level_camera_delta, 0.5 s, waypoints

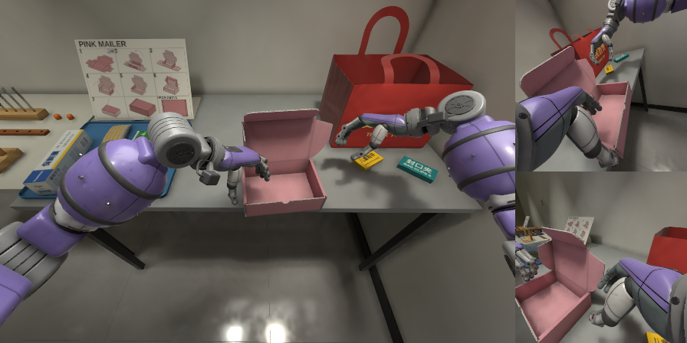R 244 365 406, -54 82 -17, -44 -11 89, 45, tips 15 17 124, 21 77 126, 4 77 125, -13 77 121. L -17 390 292, 15 98 -9, -72 5 -69, 85, tips 15 3 124, 21 -96 126, 4 -97 125, -13 -97 122. Base. Head 0 49. Camera 1265, 0 75 66, 100 0 0

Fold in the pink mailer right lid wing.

R509497555483531523500t500500500i500500500m500501500r500500500 L569523524511513516501t500499500i500501500m500500500r500500500 B501500500
